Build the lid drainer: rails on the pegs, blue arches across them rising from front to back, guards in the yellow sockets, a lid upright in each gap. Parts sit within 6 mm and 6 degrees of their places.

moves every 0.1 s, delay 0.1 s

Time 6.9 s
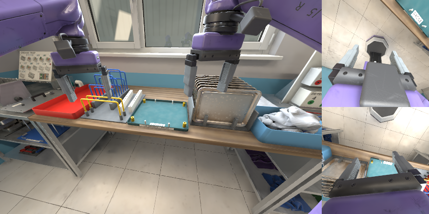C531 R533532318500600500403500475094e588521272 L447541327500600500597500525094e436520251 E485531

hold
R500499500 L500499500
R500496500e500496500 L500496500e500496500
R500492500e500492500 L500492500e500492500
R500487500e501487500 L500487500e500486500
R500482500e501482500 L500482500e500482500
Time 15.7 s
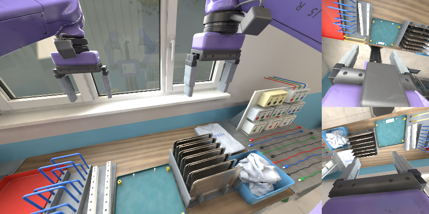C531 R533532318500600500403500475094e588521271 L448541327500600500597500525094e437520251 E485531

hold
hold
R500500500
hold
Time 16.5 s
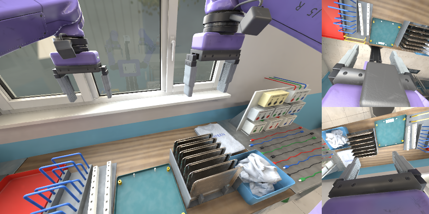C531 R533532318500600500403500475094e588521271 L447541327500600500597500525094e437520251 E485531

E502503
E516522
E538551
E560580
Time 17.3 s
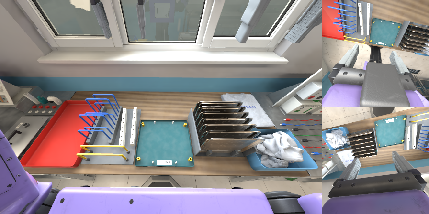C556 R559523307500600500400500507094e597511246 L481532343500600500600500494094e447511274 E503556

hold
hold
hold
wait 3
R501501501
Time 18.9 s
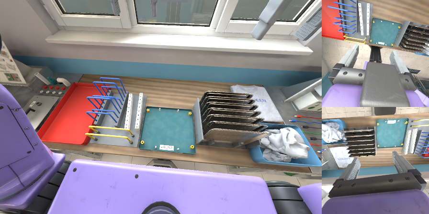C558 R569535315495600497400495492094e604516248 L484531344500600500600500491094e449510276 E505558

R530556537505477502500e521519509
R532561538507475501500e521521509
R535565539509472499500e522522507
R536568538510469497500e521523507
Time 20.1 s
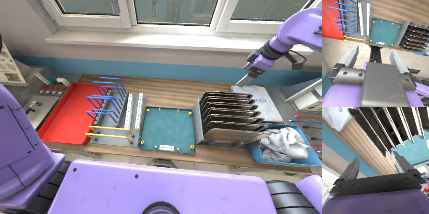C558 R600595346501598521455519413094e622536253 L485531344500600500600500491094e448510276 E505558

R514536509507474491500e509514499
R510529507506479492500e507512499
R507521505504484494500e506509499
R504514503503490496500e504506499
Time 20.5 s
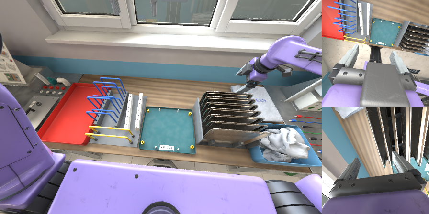C558 R604606349503596529484529406094e624540253 L484531344500600500600500491094e448510276 E505558

hold
hold
hold
hold
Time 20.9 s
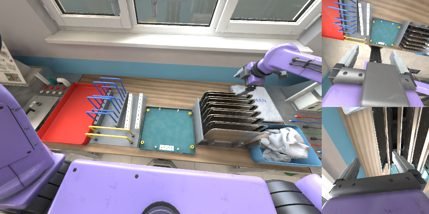C558 R605609350503595531491531405094e625541253 L484531344500600500600500491094e448510276 E505558

L499501500
L496508503499499500500
L490521507496496501500e489504508
L482538512493494502500e480507514
L474557516491492503500e471511520
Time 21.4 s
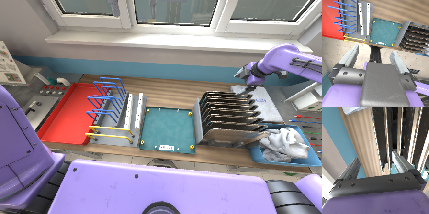C558 R605609350503595531490531405094e625541253 L483535345499600498600500493094e446511278 E505558

L468574517491492504500e462515523
L466588515491493504500e454520526
L467597510493495505500e449526526
L470600503496498504500e445531525
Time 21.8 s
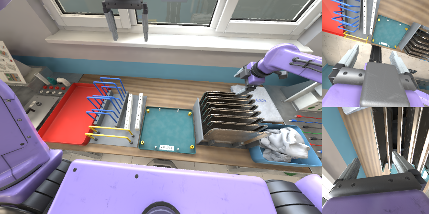C558 R605609350503595531490531405094e625541253 L473558350496599487600504502094e433516286 E505558

L475599497500502503500e444535521
L482592493504505500500e444538517
L489581490507507498500e448538512
L495568489509508496500e453537507
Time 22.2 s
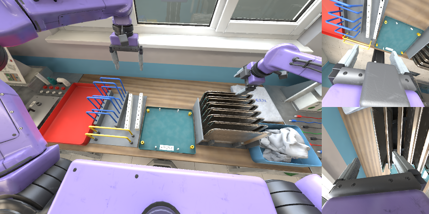C558 R605609350503595531490531405094e625541253 L466590350493599486600507500094e416528292 E505558

L500554489510508494500e460533503
L503540490509507494500e468527500
L504526492507505495500e477520499
L503515495505503497500
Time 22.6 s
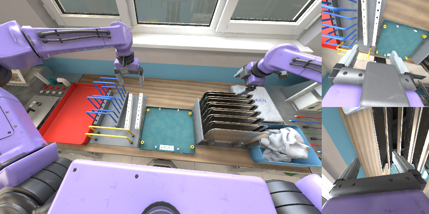C558 R605609350503595531490531405094e625541253 L465607346498600497600502492094e404537293 E505558

hold
hold
hold
hold
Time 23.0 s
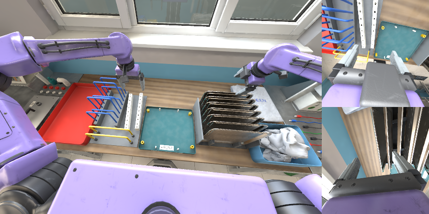C558 R605609350503595531490531405094e625541253 L466609346500600500600500491094e403538293 E505558

L502510504500498500460
L503522508500495500460
L504539512500493500460
L503553513500492500482e509520518
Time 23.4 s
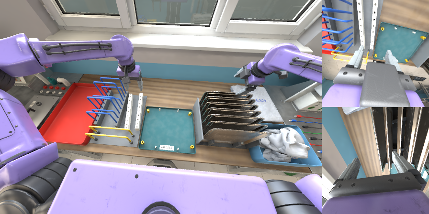C558 R605609350503595531490531405094e625541253 L467615348500600500600500494054e405540295 E505558

L499562510e505526518
L495567506e502530516
L491570502e500531514
L490570501e501532513
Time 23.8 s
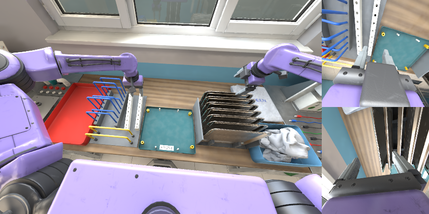C558 R605609350503595531490531405094e625541253 L466635350499600500600501499046e406548300 E505558

L490569500e501532512
L491565500
L492555500
L494543500
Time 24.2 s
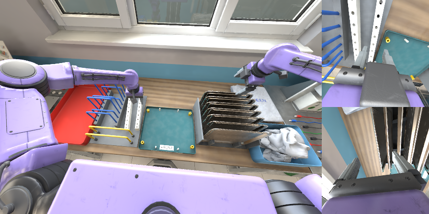C558 R605609350503595531490531405094e625541253 L463656350500600500600500499046e408558304 E505558

L496526499
L498513499
L499504500
hold
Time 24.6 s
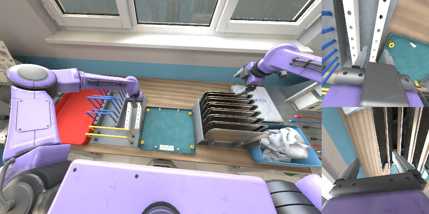C558 R605609350503595531490531405094e625541253 L462663350500600500600500499046e408561306 E505558

hold
hold
L500509500
L500518500
L500529500e505517505
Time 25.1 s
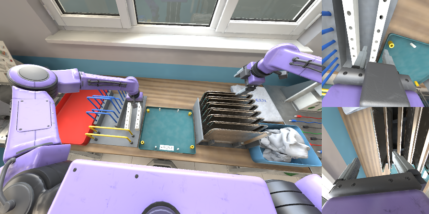C558 R605609350503595531490531405094e625541253 L462665350500600500600500499046e409562306 E505558

L500534500e506523506
L500534500e507523506
L500529500500500500494e507519505
L500520500e505512503
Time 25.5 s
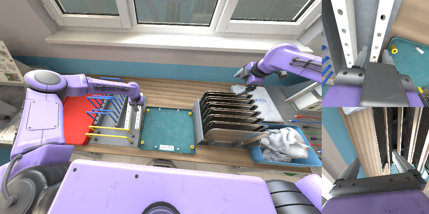C558 R605609350503595531490531405094e625541253 L462676350500600500600500500040e411569308 E505558

Le504505502
L500505500
hold
hold
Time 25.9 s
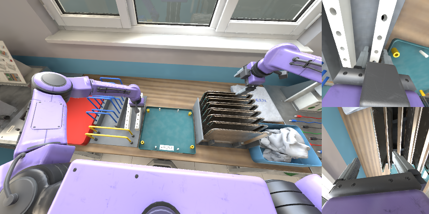C558 R605609350503595531490531405094e625541253 L462678350500600500600500499040e412570309 E505558

L500500500500500500460
hold
hold
hold
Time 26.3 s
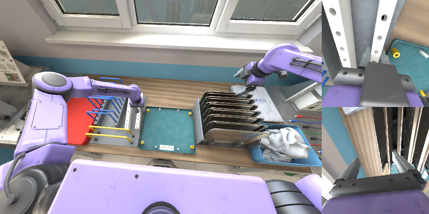C558 R605609350503595531490531405094e625541253 L462678350500600500600500499028e412570309 E505558

L500498499
L500489499
L500477499
L503464497e491480494
L508459491
L518463480
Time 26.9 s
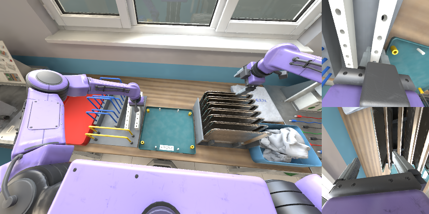C558 R605609349503595531490531405094e625541253 L462671350500600500600500499028e410565307 E505558

L529472470
L541484462e516484504
L551492460e527490509
L559496463500502500500e536494512
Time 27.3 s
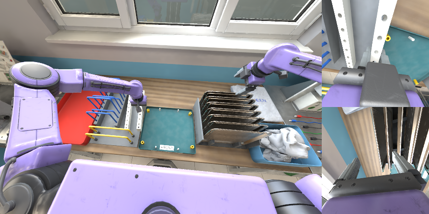C558 R605609350503595531490531405094e625541253 L472663341500600500600500500028e414559308 E505558

L564497468500503499500e546497514
L567497471500503499500e551499513
L568497473500503499500e555501511
L569497474500503499500e556503508
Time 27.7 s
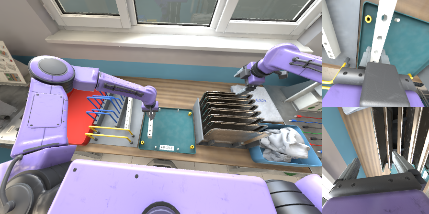C558 R605609350503595531490531405094e625541253 L492662331500600500600500497028e429558312 E505558

L569497475500503500500e557505505
L568497475500503500500
L568497476500503499500
L562498477500503499500e552508495
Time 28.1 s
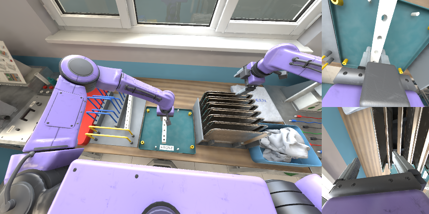C558 R605609350503595531490531405094e625541253 L513662323499600500600501494028e448559313 E505558

L553501480500503499500e545511494
L538508486e534514495
L524516491e523517497
L511520496
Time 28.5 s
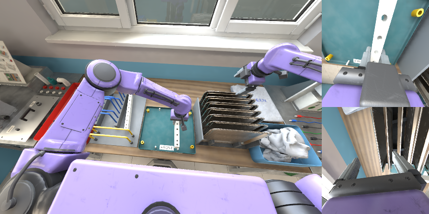C558 R605609350503595531490531405094e624541253 L530663317500600500600500491028e460563311 E505558

L504518499
L500513500
L500508500
hold
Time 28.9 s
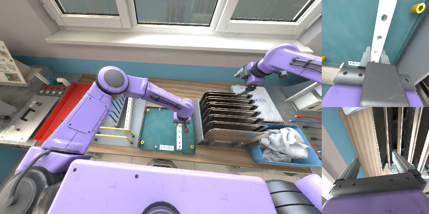C558 R605609350503595531490531405094e625541253 L532669316500600500600500491028e462567311 E505558

L500501500
hold
hold
L499501500
L500503500
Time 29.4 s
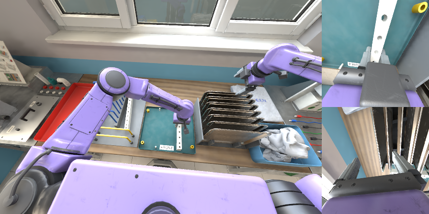C558 R605609350503595531490531405094e625541253 L532670316500600500600500491028e462567311 E505558

L500506500
L500507500
L500509500
L499509500
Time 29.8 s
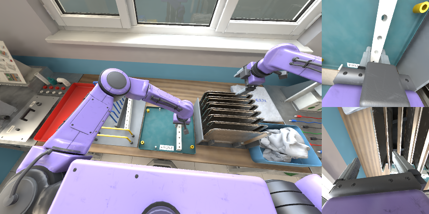C558 R605609350503595531490531405094e625541253 L532672316500600500600500491028e463569311 E505558

L499507500
hold
hold
hold
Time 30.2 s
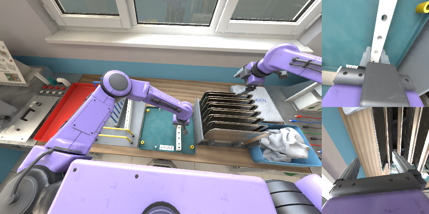C558 R605609350503595531490531405094e625541253 L532674316500600500600500491028e463570311 E505558

L500499499
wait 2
L500507500
L500514500
L500516500e502514500
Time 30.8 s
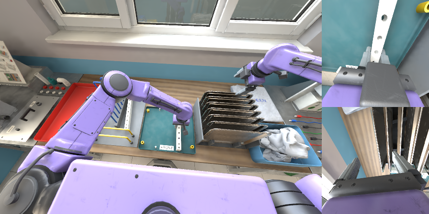C558 R605609350503595531490531405094e625541253 L532676317500600500600500491028e464571311 E505558

L500514499500500500516
hold
hold
hold
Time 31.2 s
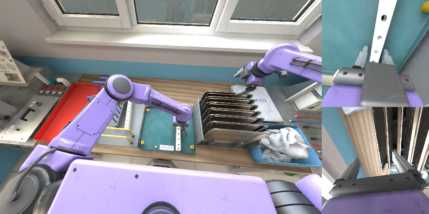C558 R605609350503595531490531405094e625541253 L532679316500600500600500491044e465574311 E505558

L500499500
L500488500
L499476501
L495463502
L488457504500500500511e479471504
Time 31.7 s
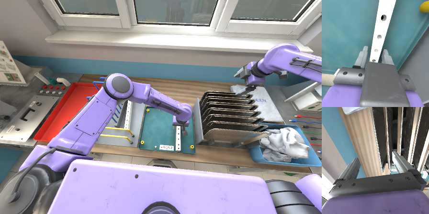C558 R605609350503595531490531405094e625541253 L532675316500600500600500491044e463570311 E505558

L474462509500499500500
L458472515500498500500
L444483521e450479505
L436490524499497500500e444484503
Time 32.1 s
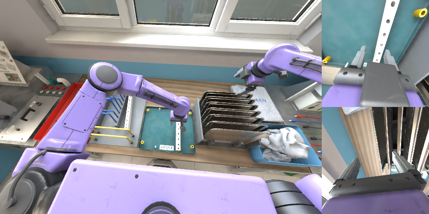C558 R605609350503595531490531405094e625541253 L521663321501600501600500493055e451561313 E505558

L432493525499497501500e441490501
L431494525499496501500e440491497
L430494525e441492493
L430494525500497500500e442493489
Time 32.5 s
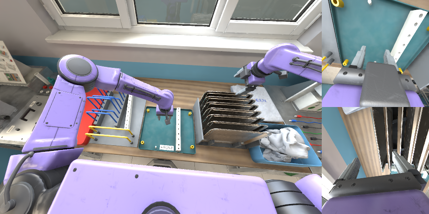C558 R605609350503595531490531405094e625541253 L502661328500600500600500496055e433558312 E505558

L431494525500497500500e444495486
L431494525500497500500e445497483
L430494525500497501500e448500481
L430494525500497501500e452501479
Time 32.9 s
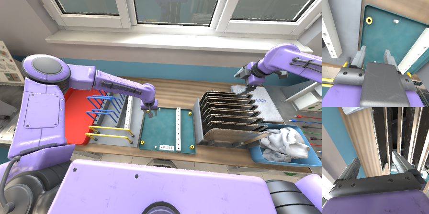C558 R605609350503595531490531405094e625541253 L480659336501600500600499499055e414556307 E505558

L430494525500496501500e454503477
L432495525e459504477
L437497523500497500500e465506479
L445502520500497501500e473508483
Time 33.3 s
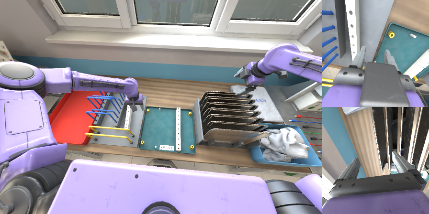C558 R605609350503595531490531405094e625541253 L458657344500600500600500502055e400558300 E505558

L460510514e483511490
L475517509e493511497
L488515505e499507501
hold
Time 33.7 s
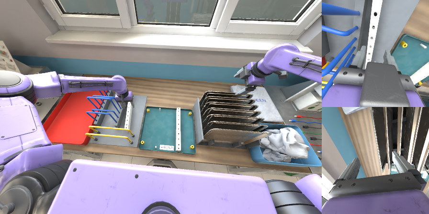C558 R605609350503595531490531405094e625541253 L446660349500600500600500505055e397561298 E505558

hold
hold
L500500499
hold
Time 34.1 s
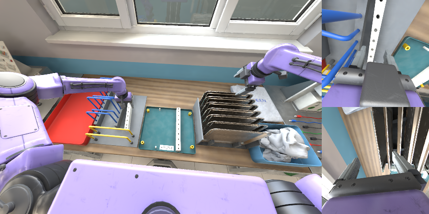C558 R605609350503595531490531405094e625541253 L445662349500600500600500505055e397561298 E505558

L500505500
L500513500
L500524500
L500532500
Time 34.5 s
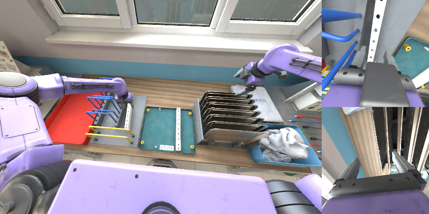C558 R605609350503595531490531405094e625541253 L445665349500600500600500505055e397562299 E505558

L500534500
L500532499e507517507
L500524500500500499485e505515505
L500516500e501512502
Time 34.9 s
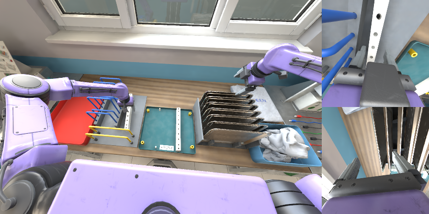C558 R605609349503595531490531405094e625541253 L445675349500600500600500505050e400567302 E505558

Le501504501
hold
hold
hold
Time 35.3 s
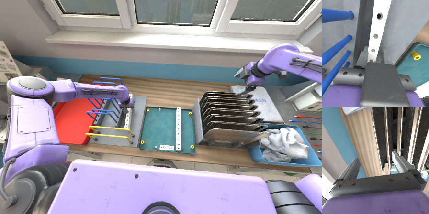C558 R605609350503595531490531405094e625541253 L445678349500600499600500505040e401569302 E505558

L501500500501500500460
hold
hold
hold
